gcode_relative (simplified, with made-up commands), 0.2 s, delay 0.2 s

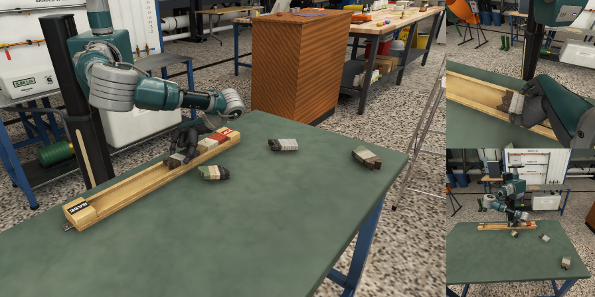R 325 -336 39, -38 -38 -84, -72 70 1, 33, tips 17 13 125, 15 78 126, 6 45 63, -10 43 55, -22 42 51. Base. Camera 453 -1128 504, 1 87 -49, 100 -2 -3

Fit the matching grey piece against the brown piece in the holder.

G91 G1 X0.3 Y-0.2 Z5.8 A0.0 B0.0 C0.0 S53.5
M100 (thumb) 0.3 2.7 0.0
M100 (index) 0.8 -1.2 0.0
M100 (middle) 0.0 0.0 3.3
M100 (ring) 0.0 -0.5 3.7
M100 (little) 0.8 -0.4 3.2
